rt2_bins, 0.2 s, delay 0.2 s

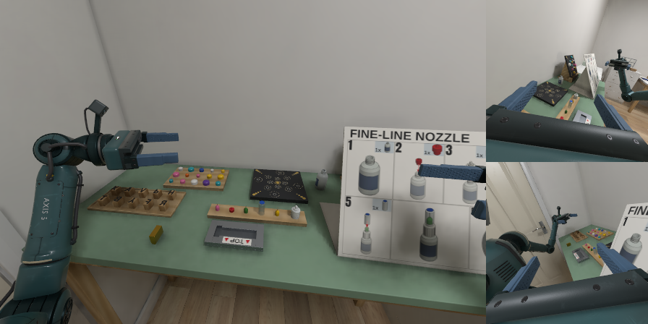R 389 -230 1061, 12 99 -7, 99 -12 -12, 110. L 477 257 1047, 47 -88 -7, -88 -47 -3, 110. Base. Camera 121 18 1212, 87 18 -46, 20 -98 0

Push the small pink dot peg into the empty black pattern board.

0 128 128 128 128 128 128 0 128 128 128 128 128 128 0 127 128 128
